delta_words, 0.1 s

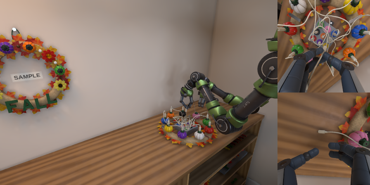R 541 533 1173, -6 100 -6, -61 -9 -78, 22, tips 0 -20 129, 12 19 130, -12 19 130. L 346 450 1001, 6 100 -1, -87 6 50, 0, tips 0 5 144, 12 -9 147, -12 1 143. Base. Camera 630, -1 31 95, 100 3 0

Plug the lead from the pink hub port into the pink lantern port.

R right 1 down 20 near 11 tipaway 5 ccw 2 tipright 5t500500500i500500500m500500500 L left 31 down 21 near 37 tipnear 2 ccw 3 tipright 5t500478487i500522489m500512493 B500500500
